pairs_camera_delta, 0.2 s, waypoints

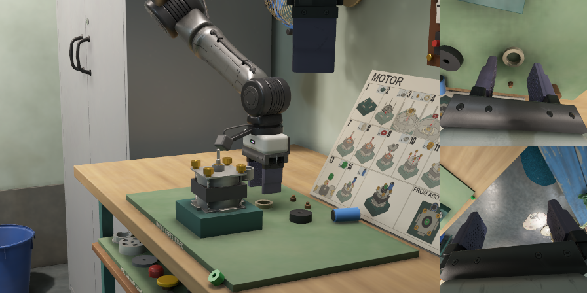R 93 -92 704, 0 98 21, -10 21 -97, 94. L 87 73 1375, 0 98 20, -41 -19 89, 48. Base. Camera 418, 0 -98 -21

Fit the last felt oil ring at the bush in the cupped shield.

R: position x=+0 y=+0 z=+0 | L: position x=+0 y=+15 z=+3 rotation rx=+0.1 ry=+0.0 rz=-0.2
